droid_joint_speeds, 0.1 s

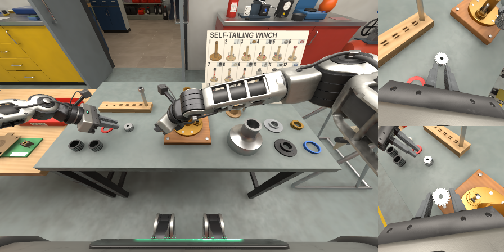R joints 88 16 -105 105 -125 43 46, 431 106 100, 33 56 -76, 86 -51 0, 41. L joints 93 74 -119 95 -51 37 -65, 468 318 58, 34 -55 -76, -85 -53 0, 17. Torso joints 378. Base. Head 0 50. Camera 117 0 466, 64 0 -77, 0 -100 0

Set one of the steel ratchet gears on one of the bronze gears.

[0.02, 0.74, -0.09, 0.60, -0.11, -0.07, -0.13, 0.72, -0.12, -0.05, 0.01, -0.06, 0.08, -0.08, -0.12, 0.85, 0.040, 0.000, 0.000, 0.00, 0.00, 0.00]
